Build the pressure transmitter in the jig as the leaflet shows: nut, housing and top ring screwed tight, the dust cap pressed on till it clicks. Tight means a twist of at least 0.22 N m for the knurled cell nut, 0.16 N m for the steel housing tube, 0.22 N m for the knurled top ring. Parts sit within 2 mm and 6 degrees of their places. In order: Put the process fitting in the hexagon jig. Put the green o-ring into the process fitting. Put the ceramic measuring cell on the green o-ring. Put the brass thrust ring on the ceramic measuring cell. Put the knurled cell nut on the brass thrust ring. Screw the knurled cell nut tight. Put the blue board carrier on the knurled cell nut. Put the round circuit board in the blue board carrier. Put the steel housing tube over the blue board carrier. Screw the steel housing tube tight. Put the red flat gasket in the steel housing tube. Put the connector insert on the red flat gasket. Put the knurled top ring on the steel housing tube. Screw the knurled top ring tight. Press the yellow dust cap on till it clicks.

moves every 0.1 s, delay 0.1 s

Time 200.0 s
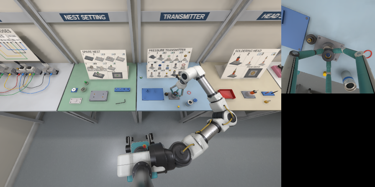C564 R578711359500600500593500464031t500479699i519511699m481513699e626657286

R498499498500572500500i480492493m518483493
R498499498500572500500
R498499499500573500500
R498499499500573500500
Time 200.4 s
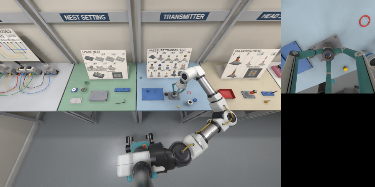C564 R578711359500600500537500407031t500478699i519511699m481513700e626658287

R498499499500573500500e500499500
R498499499500573500500
R498498499500573500500i479492493m517483493
R498499499500573500500
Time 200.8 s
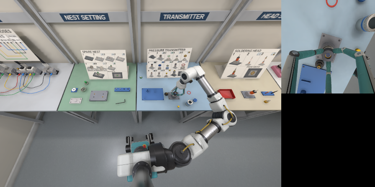C564 R578711359500600500457500410031t500478699i519511699m481512700e626658287

R498499499500570500500
R498499499500558500500i479493493m517482492
R498499500500543500500
R498498500500532500500
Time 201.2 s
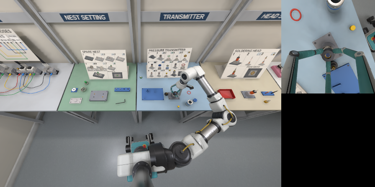C564 R578711359500600500408500462031t500478699i518511699m480512700e626658287

R498498500500526500500
R498499500500525500500
R498499500500524500500
R499499500500524500500
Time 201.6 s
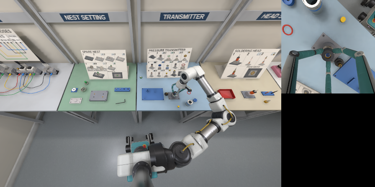C564 R578711359500600500400500492031t500478699i518510699m481512699e626658287

R499498500501524500500
R499498500501524500500
R499498500501524500500
R499499500500524500500e501497499
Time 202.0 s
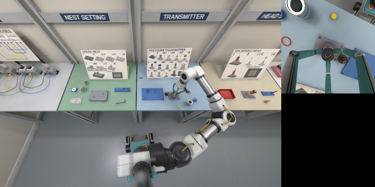C564 R578711359500600500402500519031t500478699i519510699m481512699e626659287

R499499499500524500500i479495493m516481492
R499498499500524500500i478497493m515479492
R499498499500524500500
R499498499500525500500
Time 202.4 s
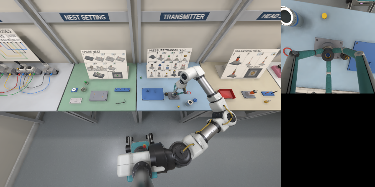C564 R578711359500600500410500544031t500478699i519509699m482513699e626658287

R499498499500524500500i478499494m514478493
R499498499500520500500i478501494m513476492
R499498499501515500500
R500499500501511500500i479503494m512474492
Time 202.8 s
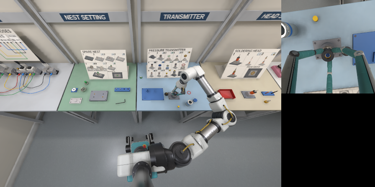C564 R578711359500600500423500564031t500477699i518508699m483516699e626658287

R500499499500510500500i483497495
R500499499500509500500i481495494
R499499499500509500500
hold
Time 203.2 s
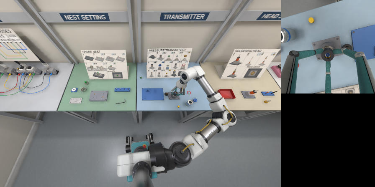C564 R578711359500600500430500571031t500477699i517512699m481511699e626658287

Ri485491495m518483493
hold
Ri486490495m519484493
hold
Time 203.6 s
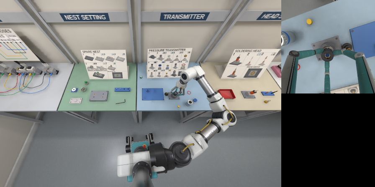C564 R578711359500600500433500575031t500477699i515513699m478509700e627658287

hold
Rt500508498i493495498m510492497
R500499499500498500500t500501500i499500500m500499500
R500499499500495500500t500499500i501501500m499500500
R500499499500488500500t500499500i501501500m498500500
R500498499500469500500t500498500i501501500m498500500
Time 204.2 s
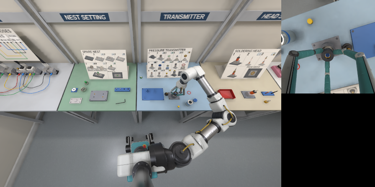C564 R578711359500600500430500571036t500475700i517515699m477510700e627658287

R499498499500449500500t500497500i501501500m497501500
R499497499500435500500t500494500i508502500m496504500
R499498499500428500500t500496500i510501500m498504500
R499497499501426500500i507500500m499504500
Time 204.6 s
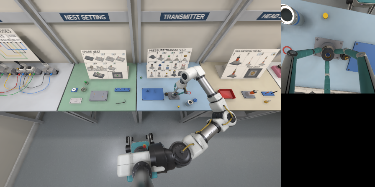C564 R578711359500600500401500515047t500470700i524516699m473513700e626658287

R498498499501425500500i502499500
R498497499501425499500e501497499
R499497499500425499500
R499497499500426499500m501500499
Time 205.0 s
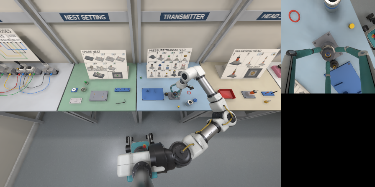C564 R578710359500600500417500445049t500469700i526516699m473515700e626658287

R499498499500429500500
R499499498500449500500
R499499499500471500500
hold
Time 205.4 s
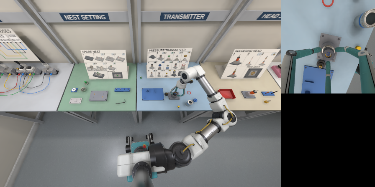C564 R578710359500600500473500404048t500469700i526516699m474515699e626657287

hold
hold
hold
R499498498500501500500t500506499i496497500m504498500
R499498498500503500500
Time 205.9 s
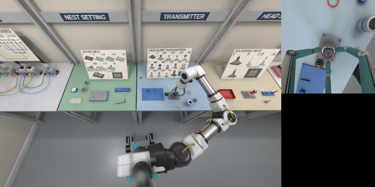C564 R578710359500600500479500402045t500471700i525515699m475514699e626657287

R499499498500508500500t500505500i496498500
R499499499501512500500t500504500i496498500m503498500
R499499499501514500500t500504500i496498500m503498500
R499499499500515500500t500499500i501500500m503498500
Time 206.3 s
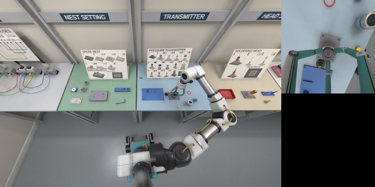C564 R578710359500600500468500405035t500477699i521512700m480512699e626657286

R499499499500515500500t500499500i501500500m503498500
R499500499500516500500t500501500i498499500m501500500
R499499499500520500500t500508498i490495498m507496498
R499499499500526500500t500510498i488493497m510494497
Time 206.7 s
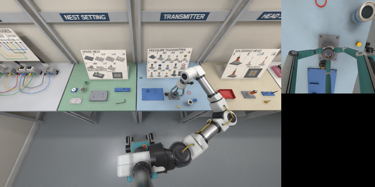C564 R578710359500600500451500413034t500477699i521512700m481512699e626658286

R499499499500531500500t500511497i487493496m511492496
R499499498500533500500t500512496i485494495m512490495
R499499498500534500500t500513496i481495494m512487494e502498497
R499499498500533500500t500514496i479496494m513484494
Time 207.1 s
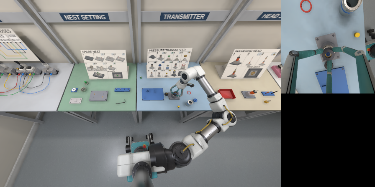C564 R578710359500600500427500432032t500478699i522507699m484515699e626658286

R499498498500527500500t500515496i477499494m513482494
R499498498500498500500i476501494m512481494
Ri477503494m512480494
hold
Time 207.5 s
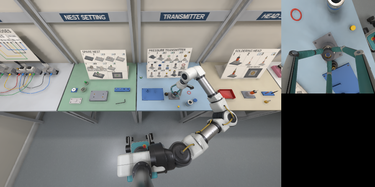C564 R578710358500600500417500444031t500478699i520507699m482514699e626657286

hold
Ri478502494m514480493
hold
R497499500500505500500
R496499501500512500500
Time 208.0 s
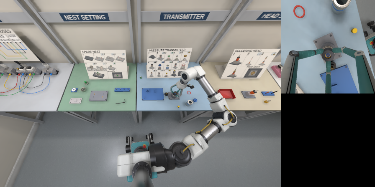C564 R578710358500600500419500441031t500478699i519509699m480512699e626657286

R496498501500518500500t500514496i478502494
R496498501500520500500
R496498501501521500500i482497495m520488493
R497499501501521500500i483495495m521488492
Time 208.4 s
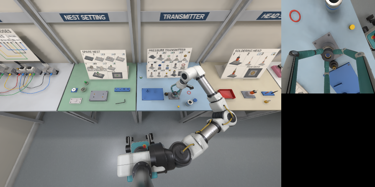C564 R577710359500600500410500457031t500478699i514517698m478508699e626658287

R497499500501516500500i488488495
R498499500500510500500
hold
Ri485489495m517488494
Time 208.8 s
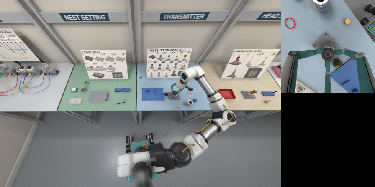C564 R577710359500600500404500473031t500477699i517514699m481509699e626658287

hold
hold
Ri486487495m517489493
R498498499500502500500
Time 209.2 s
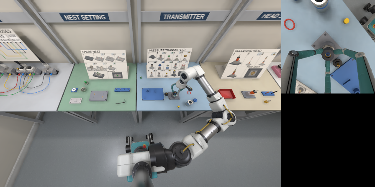C564 R577710359500600500404500474031t500477699i517514699m481509699e626658287

R498498499500508500500
R498498499501514500500i486487494
R499498499501519500500
R499498499501522500500
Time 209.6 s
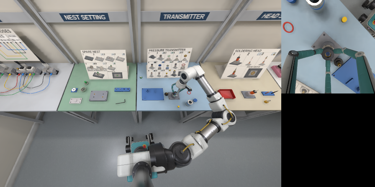C564 R577710359500600500401500486031t500476699i519512699m483510698e626658287

R499499499500525500500
R499499499500528500500
R499498498500530500500i481492494m512486494
R498498498500528500500m511484494
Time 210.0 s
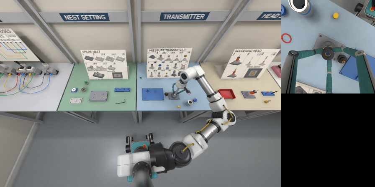C564 R577710359500600500401500515031t500476699i522507699m486514698e626658287

R498498499500523500500i481496495m510481494
R498498499500517500500i481498495m509479494
R499498498500497500500t500517495i481499495m507478494
hold
